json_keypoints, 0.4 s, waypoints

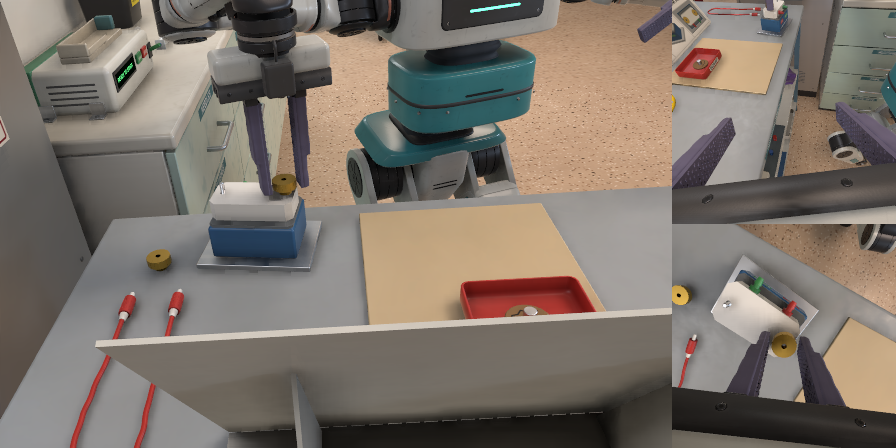R 434 -466 104, 0 0 -100, -2 100 0, 36. L 451 110 188, -9 -82 -56, -100 4 9, 128. Camera 1065 -589 449, -80 24 -55, 32 95 -6
{"right": {"points": [433.8, -466.3, 224.0, 434.5, -494.3, 104.0, 433.3, -438.6, 103.9]}, "left": {"points": [460.9, 209.0, 255.0, 377.0, 113.5, 194.1, 524.3, 107.0, 181.3]}}

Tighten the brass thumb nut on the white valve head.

{"right": {"points": [433.7, -466.3, 224.2, 434.2, -486.8, 104.2, 433.4, -446.1, 104.2]}, "left": {"points": [460.9, 209.2, 255.0, 377.0, 113.6, 194.1, 524.3, 107.1, 181.3]}}
